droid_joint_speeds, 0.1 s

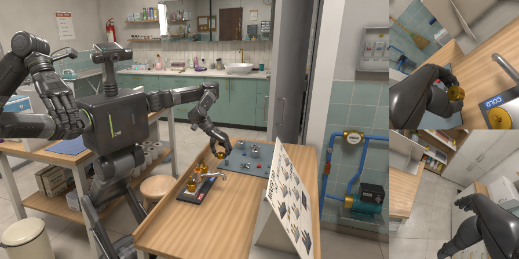R joints 139 65 -84 100 -82 105 -144, 367 -341 465, 0 0 -100, 100 0 0, 96, tips 15 -12 123, 21 106 124, 4 106 125, -13 107 122, -28 104 102. L joints 101 68 -106 133 48 -84 94, 412 287 118, 5 2 -100, -92 -40 -5, 28, tips 15 -26 124, 24 -69 125, 6 -69 125, -10 -43 56, -22 -42 51. Torso joints 328. Base. Camera 1116 -592 703, -65 66 -37, 72 69 -4

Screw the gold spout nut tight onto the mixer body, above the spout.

[0.00, 0.00, 0.00, 0.01, 0.00, 0.00, 0.00, 0.00, 0.000, 0.000, 0.000, 0.000, 0.000, 0.000, 0.000, 0.000, 0.000, 0.000, 0.000, 0.000, 0.000, 0.000, 0.000, 0.12, -1.20, 0.16, -0.36, 0.94, -1.11, 1.71, 0.86, 0.000, 0.000, 0.000, 0.000, 0.000, 0.000, 0.000, 0.000, 0.000, 0.000, 0.000, 0.000, 0.000, 0.000, 0.000, 0.001, 0.000, 0.000, 0.00]
